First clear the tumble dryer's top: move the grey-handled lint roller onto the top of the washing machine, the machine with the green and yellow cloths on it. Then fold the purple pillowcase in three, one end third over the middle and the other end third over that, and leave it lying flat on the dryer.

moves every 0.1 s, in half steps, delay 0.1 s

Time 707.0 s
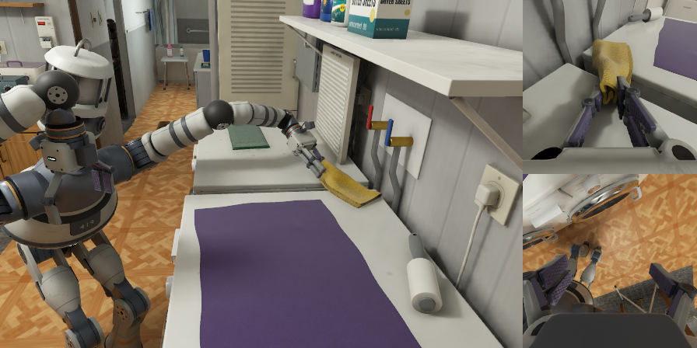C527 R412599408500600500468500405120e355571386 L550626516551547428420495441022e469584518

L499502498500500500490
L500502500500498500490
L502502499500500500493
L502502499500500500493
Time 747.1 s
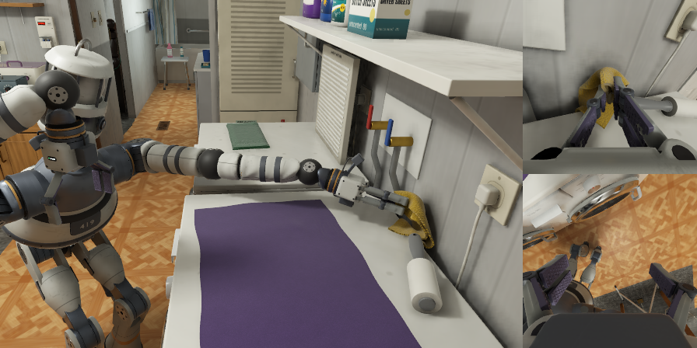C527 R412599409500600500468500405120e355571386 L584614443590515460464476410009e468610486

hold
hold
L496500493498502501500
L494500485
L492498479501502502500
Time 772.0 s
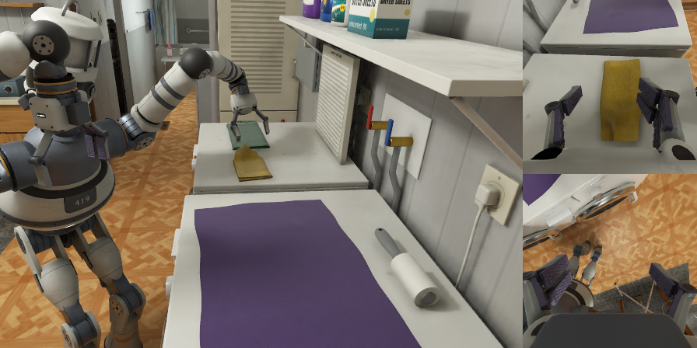C527 R412579408500600500468500405120e351547393 L495605540530567432405516474078e452547520

L558476406516500464473e480514391
L559484405516500464500e482526391
L559488405516500464500e475528401
L558488408518500461500e465526410
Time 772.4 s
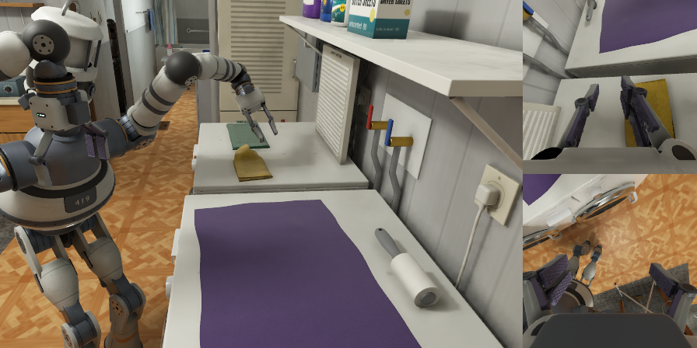C527 R412579409500600500468500405120e351547393 L507599522546565440412542478036e447548499

L558486406518500461500e460530416
L558486406518500463500e462536422
L558492408517500466500e466542429
L556496408515500466500
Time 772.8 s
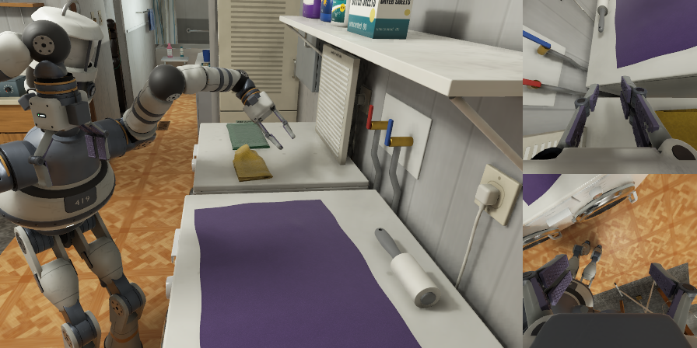C527 R412579408500600500468500405120e351547393 L519596503562559448426565485036e439554482

L552504409514500469500e465526454
L549508412512500471500e464500477
L548514417511498474500e470482496
L547520419510498476500e482486501
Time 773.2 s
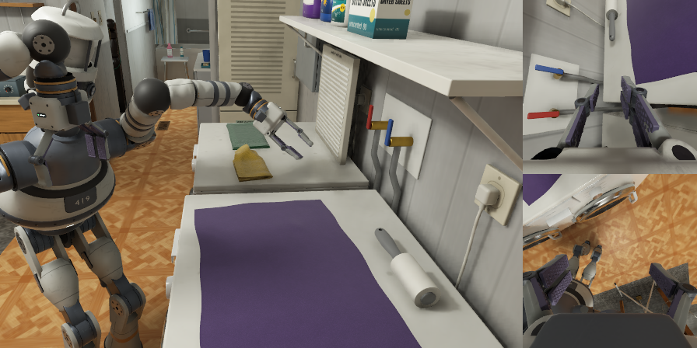C527 R412579409500600500468500405120e351547393 L530596484573549453441581493036e433559473

L543524420509500481500e493498498
L539528422509500483500e504512493
L540528423509500483500e509522489
L542530423509500483500e515528487
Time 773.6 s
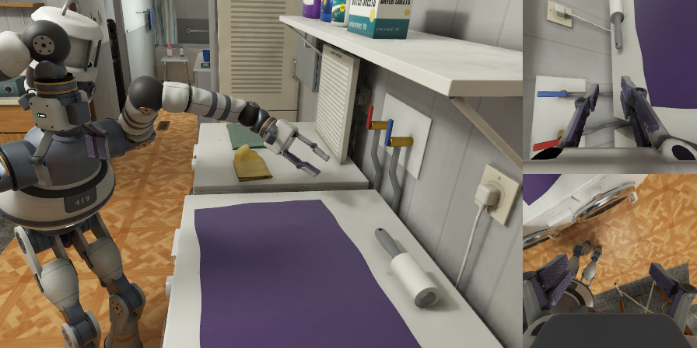C527 R412579409500600500468500405120e351547393 L539600468580541456454589498036e431559472

L542530423508500483500e520530490
L540530423508500483500e524534491
L540532423508500483500e526540490
L540528425508500483500e530548489
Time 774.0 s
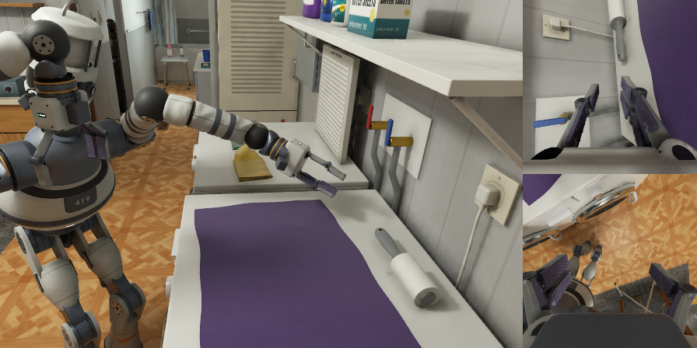C527 R412579409500600500468500405120e351547393 L547606452584534458465593504036e435565470

L540528425507500481500e532556488
L538530430508500483500e530562489
L524520455e519544492
L509510483501500496500e510520497
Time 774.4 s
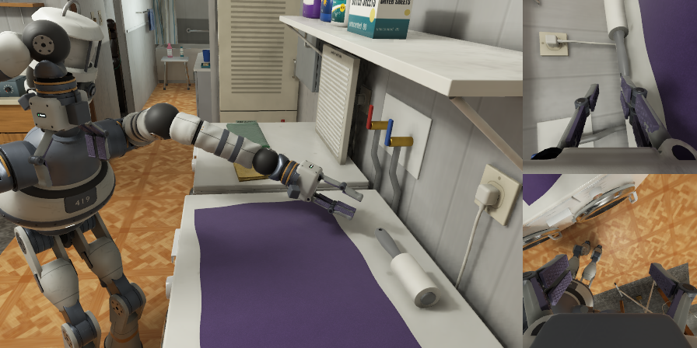C527 R412579409500600500468500405120e351547393 L555612436588526460476597509036e441575468

L502500499
hold
hold
hold
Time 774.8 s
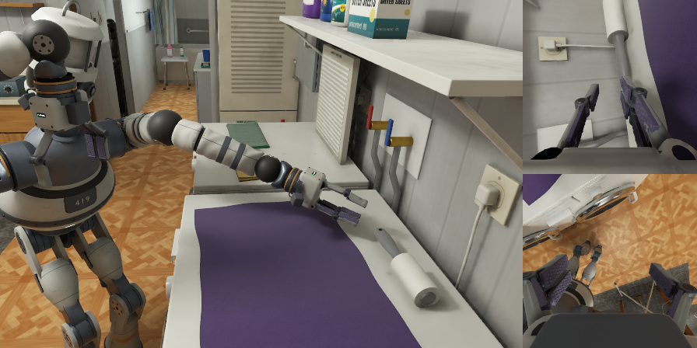C527 R412579409500600500468500405120e351547393 L556613434588524460478597510036e442577468

L515522494
L528542488
L535554485
R500500500 L533548486
